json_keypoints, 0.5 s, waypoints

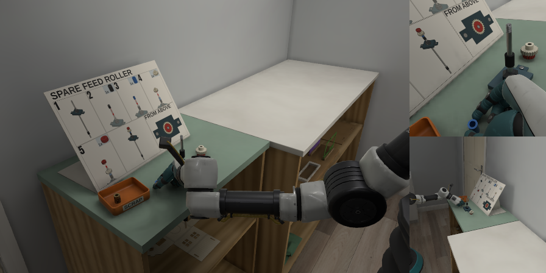R 626 -386 17, 72 -6 -69, -9 -100 0, 7, tips 15 32 125, 15 63 126, 7 44 74, -10 40 66, -21 39 60. Base. Camera 376 288 524, 15 -88 -46, -99 -17 -1
{"arm": {"points": [539.0, -378.9, 99.7, 626.9, -372.8, 17.1, 624.5, -399.5, 17.0], "thumb": [15.0, 31.5, 124.7], "index": [15.3, 62.7, 125.7], "middle": [6.6, 43.9, 74.1], "ring": [-10.0, 40.4, 65.7], "little": [-21.5, 38.8, 59.7]}, "base": [0.0, 0.0, 0.000]}

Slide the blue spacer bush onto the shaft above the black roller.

{"arm": {"points": [538.7, -378.8, 99.9, 626.4, -376.2, 17.3, 624.6, -396.1, 17.2], "thumb": [16.1, 43.0, 122.2], "index": [16.9, 50.4, 123.4], "middle": [6.6, 43.9, 72.1], "ring": [-10.0, 40.4, 64.9], "little": [-21.5, 38.8, 57.7]}, "base": [-0.1, 0.1, 0.000]}
